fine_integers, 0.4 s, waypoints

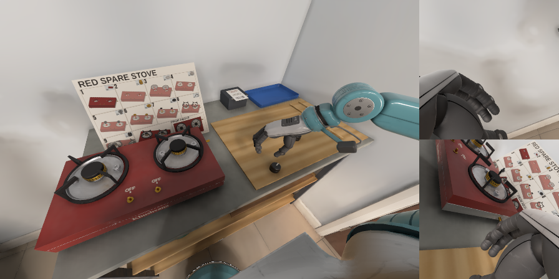R 368 -312 933, 4 3 -100, 69 72 4, 38, tips 15 21 124, 23 73 125, 7 74 125. L 544 522 1007, 0 0 -100, -95 -31 0, 22, tips 15 -28 124, 23 -65 125, 7 -65 125. Base. Head -23 46. Camera 180 -31 1275, 64 -27 -72, -39 -92 0
36752,-31204,93319,11681,28917,598,3787,1537,2082,12432,2331,7342,12532,658,7396,12511,54385,52195,100679,25378,-18511,68,2218,1527,-2829,12433,2339,-6550,12506,651,-6543,12527,0,0,0,-3980,7993

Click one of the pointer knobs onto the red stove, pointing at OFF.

34521,-35873,89619,11769,29108,59,4071,1542,1858,12416,2333,7414,12502,659,7469,12577,54378,52196,100677,25387,-18512,64,2245,1507,-2808,12435,2337,-6556,12504,666,-6494,12535,-1,-10,0,-3957,7996
